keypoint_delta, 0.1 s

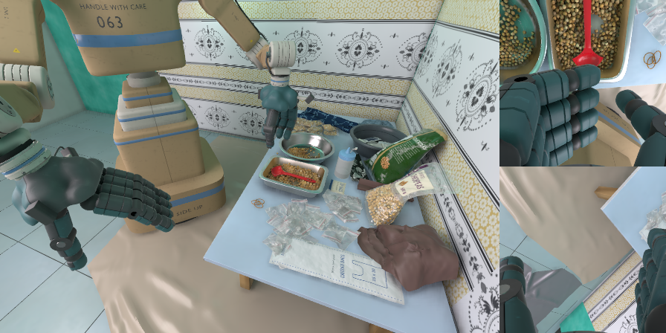R -260 358 280, 35 93 6, 86 -35 38, 156, tips 0 -96 181, 43 93 184, 14 93 184, -14 93 184, -43 93 184. L 92 391 739, -1 100 -2, -43 -2 -90, 24, tips 0 59 180, 43 9 167, 14 9 167, -14 9 167, -43 9 167. Camera 575, -1 59 81, 100 1 0

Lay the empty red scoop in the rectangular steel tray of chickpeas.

done
